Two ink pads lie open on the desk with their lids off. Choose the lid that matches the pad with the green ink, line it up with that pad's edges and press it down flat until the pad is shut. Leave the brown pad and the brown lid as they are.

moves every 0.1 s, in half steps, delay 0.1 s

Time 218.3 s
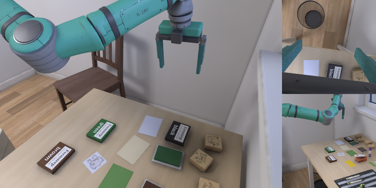C536 R531581398513598517590496457128e436540351

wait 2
R497502500498496499500
R494504501496490499500
R492508501494484501500
R489510502493478500500
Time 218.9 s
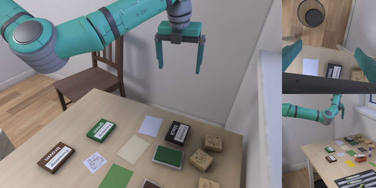C536 R530581398512598515592494461128e436540351

R486514500490472500500e499492494
R483516500487466501500e499488494
R477518501487460501500e499490494
R473522500486456502500e497492493
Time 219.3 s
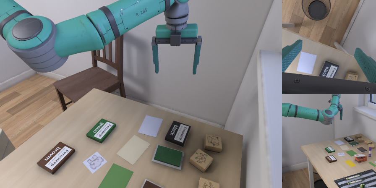C536 R527585398509599510598492484128e436538350

R471526497483450503500e497490493
R467528494482446505500e497488493
R463530494483442507500e497488493
R459532493482438512500e497488493
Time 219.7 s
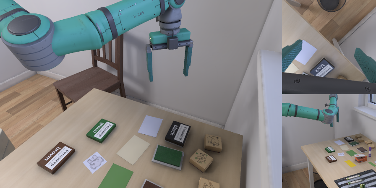C536 R520590397505600500597495522128e435536349

R456534489482434515500e497488493
R452536485484432516500e497488490
R448538483485430518500e495486489
R446538479485430521500e495486489
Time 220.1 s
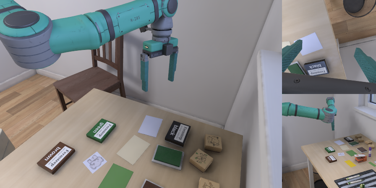C536 R510598395498599488574510566128e434534347

R444536475486428524500e495486489
R442536474486428527500e495488489
R441536473488430528500e495486489
R439534469490432532500e494486488
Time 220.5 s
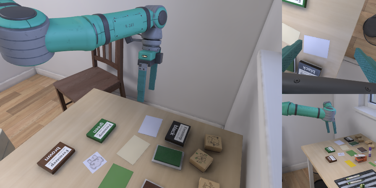C536 R498606389490596474527528592128e433531344

R435530467491434533500e492488490
R438528466493438534500e492488490
R439526465495442535500e494488491
R441524466496444537500e494488491
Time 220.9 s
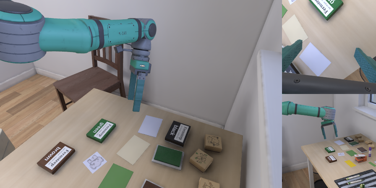C536 R485613382483591462474533590128e431528341

R443522467497448535500e494488491
R445518466497452535500
R449514469499456533500
R452512471498462530500
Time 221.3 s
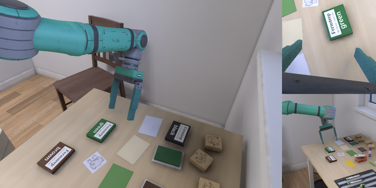C536 R473618375477585452434523572128e429526339

R457510475500468527500
R462508478500472524500
R468506480499476522500
R474504484500482517500
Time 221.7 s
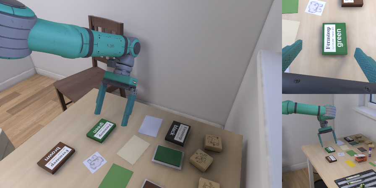C536 R463620369473580446416508553128e428524338

R481504489501488513500
R489502492501492508500
R493500495
R498500499499498502500
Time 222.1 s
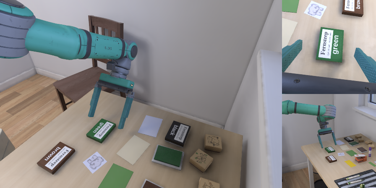C536 R460620367471578444411500546128e427524337

hold
R502500501500500500500
hold
R496498499
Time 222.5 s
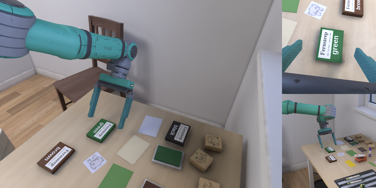C536 R460620367471577443411500545128e428524337

R484496498e499482494
R478496497e499474494
R481500496e501476496
R485504497e501484498
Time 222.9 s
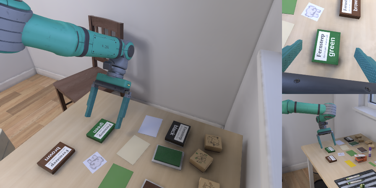C536 R457620366471577443411500545128e427521336

Re502492501
hold
hold
R501500498
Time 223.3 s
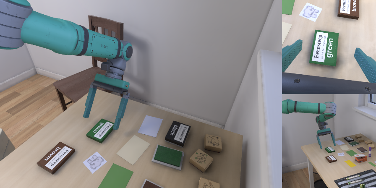C536 R456620366471577443411500545128e428519336

R502500497
hold
hold
R504500505
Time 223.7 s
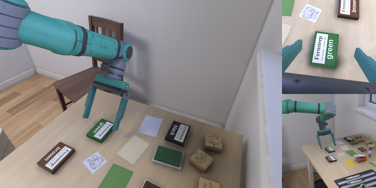C536 R455620365471577444411500546128e427519336

hold
hold
hold
hold
